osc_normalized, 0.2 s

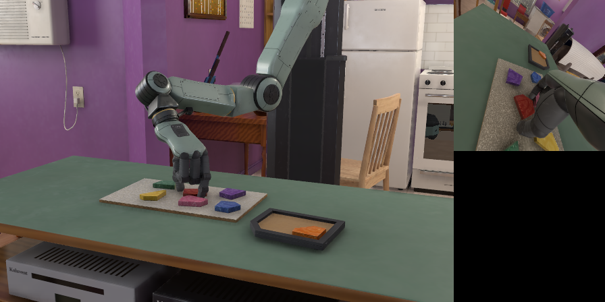R 495 -350 26, 0 0 -100, 77 64 0, 41, tips 19 15 148, 20 98 150, 8 52 89, -13 49 79. Base. Camera 1691 -251 389, -98 -1 -22, -1 100 0

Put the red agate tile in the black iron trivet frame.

[0.002, 0.001, 0.000, 0.000, 0.000, 0.000, 0.28, 0.000, 0.000, 0.000, 0.000, 0.000, 0.000, 0.000, 0.000, 0.000, 0.000, 0.000, 0.000, 0.000, 0.000, 0.000]
